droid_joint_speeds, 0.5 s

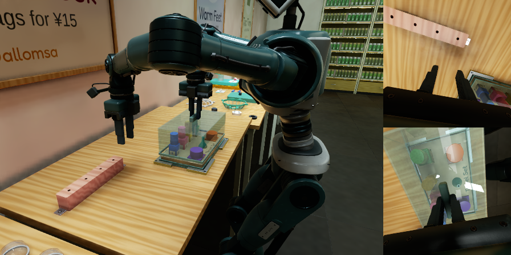R joints 104 8 -100 112 -79 78 19, 314 38 996, 0 0 -100, -99 13 0, 15. L joints 112 52 -118 101 -79 78 -138, 467 273 988, 0 2 -100, -5 -100 -2, 38. Torso joints 417. Base. Camera 105 875 1283, 24 -90 -36, -97 -26 1

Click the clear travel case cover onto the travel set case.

[-0.08, -0.02, -0.08, -0.01, -0.10, -0.06, 0.02, 0.92, 0.00, 0.00, 0.00, -0.01, 0.00, 0.00, -0.01, 0.65, 0.000, 0.000, 0.000, 0.000]
